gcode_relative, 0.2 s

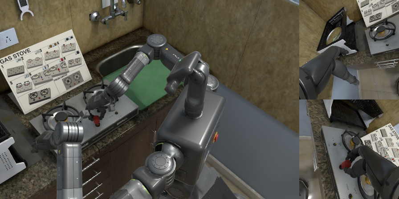R 441 -2 949, 0 0 -100, 91 43 0, 20, tips 15 28 124, 24 65 126, 6 62 125, -10 43 56, -22 42 51. L 395 310 1110, 0 0 -100, -100 0 0, 96, tips 15 12 123, 21 -106 124, 4 -106 125, -13 -107 122, -28 -104 102. Base. Camera -129 724 2039, 27 -63 -72, -89 -45 6

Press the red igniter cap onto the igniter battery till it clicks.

T1 G91 G1 X0.0 Y0.0 Z0.0 A0.0 B0.0 C0.0 S5.7
T1 M100 (index) -0.8 -1.0 -0.8
